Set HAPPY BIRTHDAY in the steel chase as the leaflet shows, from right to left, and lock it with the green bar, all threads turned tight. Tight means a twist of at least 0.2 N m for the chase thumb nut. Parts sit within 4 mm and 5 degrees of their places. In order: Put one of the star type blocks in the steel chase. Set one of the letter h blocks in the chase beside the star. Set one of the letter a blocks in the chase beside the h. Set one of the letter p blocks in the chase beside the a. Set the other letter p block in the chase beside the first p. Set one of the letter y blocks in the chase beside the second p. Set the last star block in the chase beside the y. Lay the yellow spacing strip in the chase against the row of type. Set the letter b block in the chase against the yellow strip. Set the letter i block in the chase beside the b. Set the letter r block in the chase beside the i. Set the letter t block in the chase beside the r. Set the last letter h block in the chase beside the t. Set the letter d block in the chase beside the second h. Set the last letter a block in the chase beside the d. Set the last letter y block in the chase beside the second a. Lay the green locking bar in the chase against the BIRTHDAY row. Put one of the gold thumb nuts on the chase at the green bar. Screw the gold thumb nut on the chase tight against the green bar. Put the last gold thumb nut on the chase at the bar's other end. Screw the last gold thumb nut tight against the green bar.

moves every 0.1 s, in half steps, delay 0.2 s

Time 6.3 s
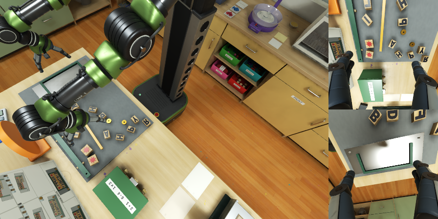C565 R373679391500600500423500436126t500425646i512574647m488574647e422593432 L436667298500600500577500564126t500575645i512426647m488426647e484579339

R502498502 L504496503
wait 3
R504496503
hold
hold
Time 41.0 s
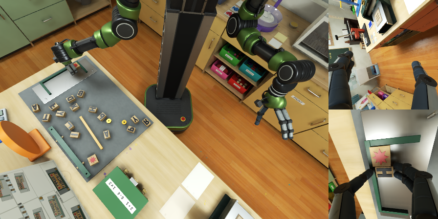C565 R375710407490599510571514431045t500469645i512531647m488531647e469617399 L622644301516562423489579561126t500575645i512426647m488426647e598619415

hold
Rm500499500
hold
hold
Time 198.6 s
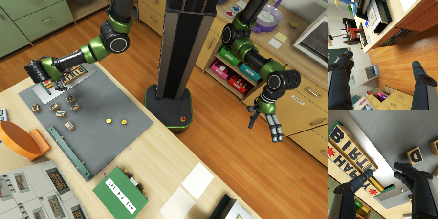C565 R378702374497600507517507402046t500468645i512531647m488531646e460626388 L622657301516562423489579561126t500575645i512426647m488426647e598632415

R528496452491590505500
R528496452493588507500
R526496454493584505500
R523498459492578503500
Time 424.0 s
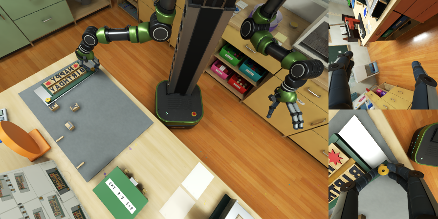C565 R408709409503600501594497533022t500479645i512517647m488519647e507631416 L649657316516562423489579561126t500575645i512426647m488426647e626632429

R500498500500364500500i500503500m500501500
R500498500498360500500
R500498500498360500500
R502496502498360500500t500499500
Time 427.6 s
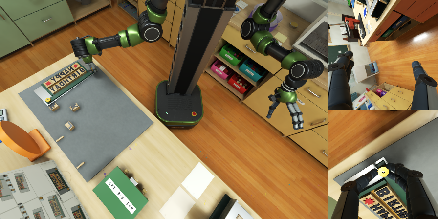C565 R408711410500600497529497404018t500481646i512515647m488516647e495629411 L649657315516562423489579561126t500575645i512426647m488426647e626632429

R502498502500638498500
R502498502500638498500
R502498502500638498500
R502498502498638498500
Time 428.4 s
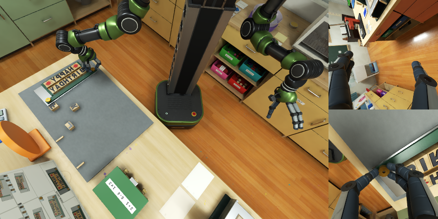C565 R408711409496600500403497476017t500482645i512516646m488516647e473621412 L649657315516562423489579561126t500575645i512426647m488426647e626632429

R502498500496640501500
R502498502496638501500
R502498502498638500500
R502498502498640500500
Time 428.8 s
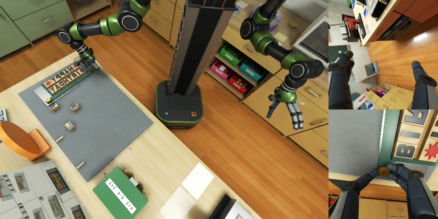C565 R408711409497600502417497555017t500482645i512516646m488516647e474621416 L649657315516562423489579561126t500575645i512426647m488426647e626632429

R502498500498640502500
R500498502496640502500
R500498502498640502500
R500498502498640502500
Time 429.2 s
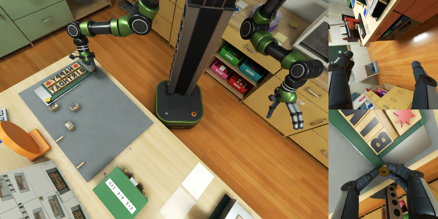C565 R408711409500600504484496599017t500482645i512516646m488516647e485626418 L649657315516562423489579561126t500575645i512426647m488426647e626632429

R502498502500640502500
R502498502501638504500
R502498502501628504500
R502498504501618504500
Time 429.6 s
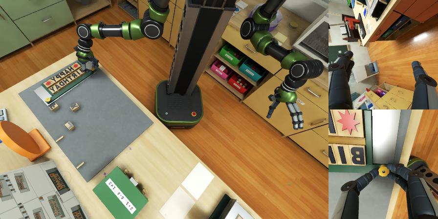C565 R408711409503600503554496584017t500482645i512516646m488516647e498630417 L649657316516562423489579561126t500575645i512426647m488426647e626632429

R500498502501594504500
R500498502501558504500
hold
hold
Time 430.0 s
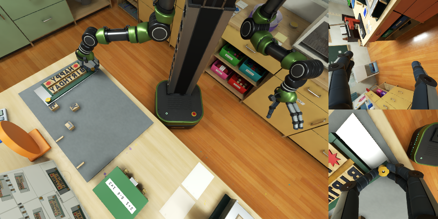C565 R408711409504600500597497523017t500481645i512516646m488515647e506631416 L649657316516562423489579561126t500575645i512426647m488426647e626632429

hold
hold
Rt500505498i500497499m500496498
R500496500500498500500t500501500i500499500m500499500
R500490500500486500500t500499500i500501500m500501500
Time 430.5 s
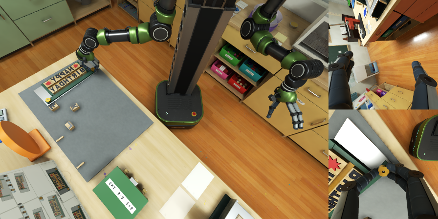C565 R408711409503600500598498518017t500481645i512516646m488515647e507631416 L649657316516562423489579561126t500575645i512426647m488426647e626632429

R500484500500470500500t500497500i500503500m500503500
R502480502500444502500t500496500i500504500m500504500
R502484502500420500500t500497500
R502490500500394500500t500499500i500503500m500504500
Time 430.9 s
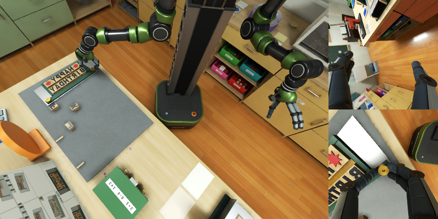C565 R408709409503600501596497528022t500479645i512518647m488517647e507631416 L649657316516562423489579561126t500575645i512426647m488426647e626632429

R500494500500376500500
R500498500498364502500
R500498500498360500500i500501500
R502498500498360500500
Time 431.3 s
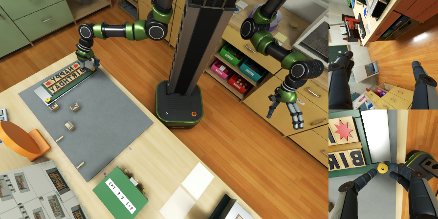C565 R408708409502600503569496573027t500477646i512521647m488521647e503631417 L649657316516562423489579561126t500575645i512426647m488426647e626632429

R502498500500360500500
R502498502500360498500
R504498501500360498500
R504498503502360498500
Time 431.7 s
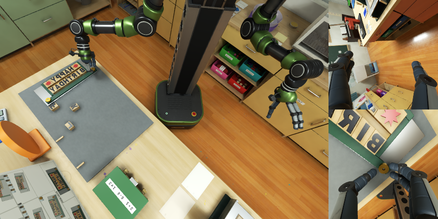C565 R408708409498600503482497598028t500477646i512522647m488522647e490628418 L649657316516562423489579561126t500575645i512426647m488426647e626632429

R504498503502360498500
R502496504502360498500
R504496503502360498500
R504498503504358499500
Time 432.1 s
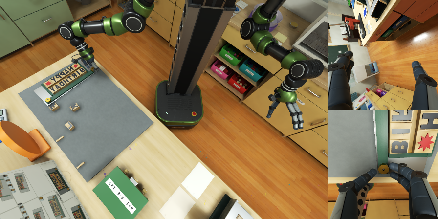C565 R408708409496600501415496552028t500477646i512522647m488522647e478623417 L649657316516562423489579561126t500575645i512426647m488426647e626632429

R504498503504358499500
R501498504504360499500
R501498504502360500500
R501498504502360500500
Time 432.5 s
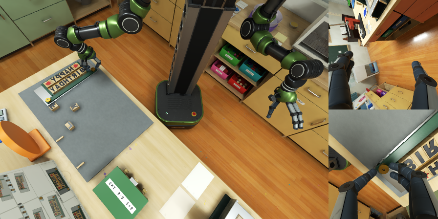C565 R408708409496600498404496471028t500477646i512522647m488522647e474621413 L649657316516562423489579561126t500575645i512426647m488426647e626632429

R502498504502358502500
R501498504502360502500
R500500502502362502500
R500502502502374502500
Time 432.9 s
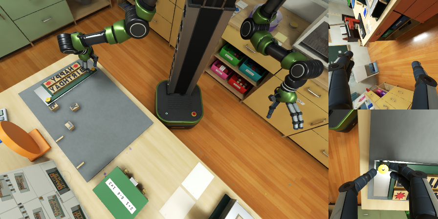C565 R408708410499600496458496409028t500477646i512522647m488522647e481624410 L649657315516562423489579561126t500575645i512426647m488426647e626632429

R500506502502390504500
R500510502502416504500
R500512502501440504500
R502510502500466502500
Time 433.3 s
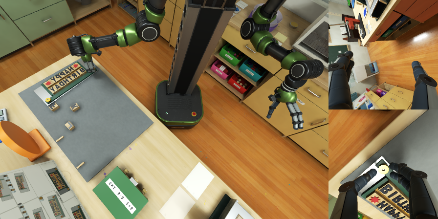C565 R408709410501600497529497404028t500477646i512522647m488522647e492629411 L649657315516562423489579561126t500575645i512426647m488426647e626632429

R502504502500484502500
hold
hold
hold
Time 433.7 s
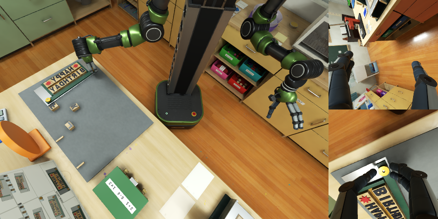C565 R408710410501600498548498412028t500477646i512522647m488522647e497630412 L649657316516562423489579561126t500575645i512426647m488426647e626632429

R500502502t500505500i500495500m500494500
R500502502498502500500
Rt500505500i500495500
Rt500505500i500495500m500494500
R502498502500508500500t500500499i500495500m500497500
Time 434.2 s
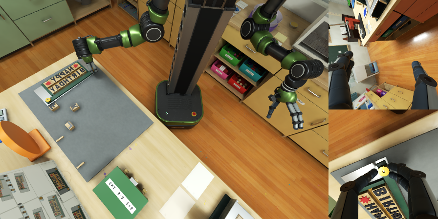C565 R408710410501600498548498412021t500480646i512519647m488518647e497630412 L649657316516562423489579561126t500575645i512426647m488426647e626632429

R502500502500520500500t500502499i500499499m500498499
R502500502500558500500t500505498i500497498m500496498
R502500502500596500500t500509497i500496498m500494497
R502498502500624498500t500510497i500495498m500493497
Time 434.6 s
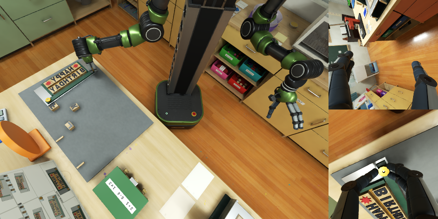C565 R408710410501600497546497411018t500481646i512516647m488516648e496630412 L649657316516562423489579561126t500575645i512426647m488426647e626632429

R502498502500636498500
R504498499500638498500i500495498m500493498
R504498499500638498500
R504498499498638498500
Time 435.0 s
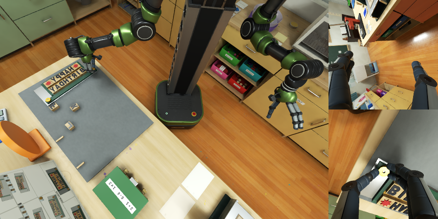C565 R408711410499600497481497402016t500483645i512515646m488516646e486626410 L649657316516562423489579561126t500575645i512426647m488426647e626632429

R502496500498638498500
R502496500498638498500
R502498500498638498500
R502498500498638498500
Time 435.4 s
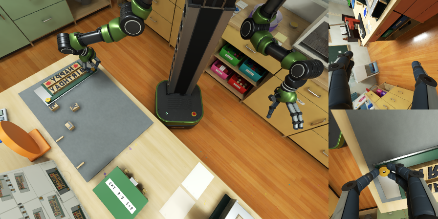C565 R408711409496600498415496448016t500483645i512516646m488516647e475622411 L649657316516562423489579561126t500575645i512426647m488426647e626632429

R502498500498638498500
R502498500498638498500
R500498502498638500500
R500498502498640500500
